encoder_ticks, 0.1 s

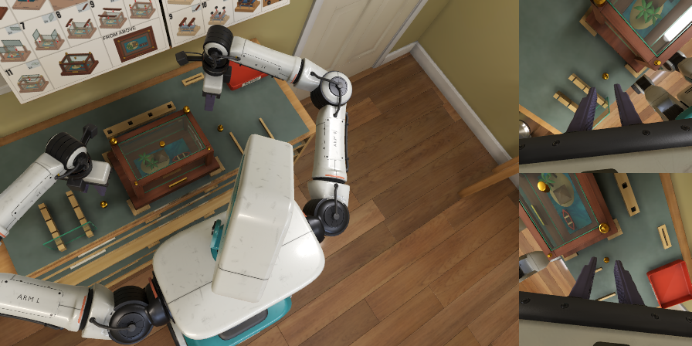R joints 106 32 -92 83 -76 97 -8, 512 -160 209, -1 3 -100, 87 -50 -2, 34. L joints 120 53 -111 116 -72 85 25, 401 228 170, 0 0 -100, -56 -83 0, 34. Torso joints 384. Base. Camera -20 146 1237, 24 -30 -92, -45 -87 17
3251,2412,1001,2990,1182,3148,1953,34,3418,2646,785,3363,1226,3020,2329,34,384,0,0,2048

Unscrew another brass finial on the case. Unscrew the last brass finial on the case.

3252,2315,993,2911,1179,3148,2046,34,3411,2622,830,3321,1250,3065,2020,34,384,0,0,2048
